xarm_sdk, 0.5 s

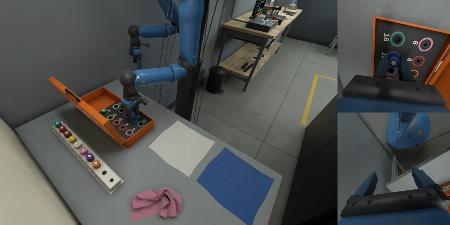R 190 -211 132, 0 0 -100, 0 100 0, 94. L 355 234 81, 0 0 -100, 91 43 0, 31. Base. Camera 474 871 701, -33 -64 -69, -90 43 4
right.set_servo_cartesian([190.3, -210.5, 132.1, -180.0, 0.0, -180.0])
right.set_gripper_position(850)
left.set_servo_cartesian([355.4, 234.4, 80.9, 179.9, -0.1, 115.2])
left.set_gripper_position(280)
base.move(0.0, 0.0, 0.0)

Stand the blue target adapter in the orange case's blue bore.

right.set_servo_cartesian([190.2, -210.7, 132.3, -180.0, 0.0, -180.0])
left.set_servo_cartesian([355.7, 234.6, 73.7, 179.8, -0.1, 115.1])
left.set_gripper_position(406)
base.move(0.1, 0.0, 0.0)
